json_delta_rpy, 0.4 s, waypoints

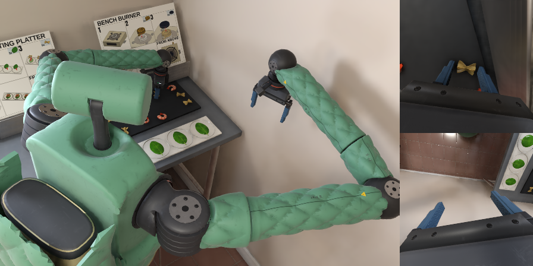R 679 -176 415, 0 0 -100, 0 100 0, 110. L 851 462 27, -6 8 -99, 79 61 0, 55. Base. Camera -382 -510 1365, 61 34 -71, 57 -81 10

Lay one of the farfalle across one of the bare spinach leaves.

{"right": {"position": {"x": 0.1, "y": -0.2, "z": -0.1}, "rotation": {"roll": 0.1, "pitch": -0.1, "yaw": 0.0}}, "left": {"position": {"x": 0.0, "y": 0.2, "z": 0.0}, "grip": 0.33}, "base": {"forward": 0.1, "left": 0.1, "turn_left": 0.0}}
